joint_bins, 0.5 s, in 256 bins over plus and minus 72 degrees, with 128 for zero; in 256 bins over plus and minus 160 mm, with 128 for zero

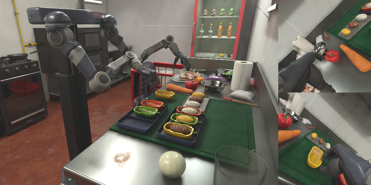R joints -21 41 -61 83 -19 -95 77, 455 143 983, 32 -1 -95, 95 -2 32, 15, tips 15 32 125, 24 61 125, 6 62 125, -10 40 66, -21 39 60. L joints 55 48 -21 73 40 -88 -34, 530 488 1026, 0 0 -100, -99 13 0, 96, tips 15 13 123, 24 -106 124, 6 -107 125, -10 -41 66, -21 -39 60. Torso joints 670. Base. Camera 890 -904 1350, -43 83 -35, 89 46 -1

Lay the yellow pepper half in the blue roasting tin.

121 131 131 118 130 130 132 40 128 128 128 128 128 128 128 128 128 128 128 128 128 128 128 128 128 128 128 128 128 128 255 128 128 128 128 128 128 128 128 128 128 128 128 128 128 128 128 128 128 128
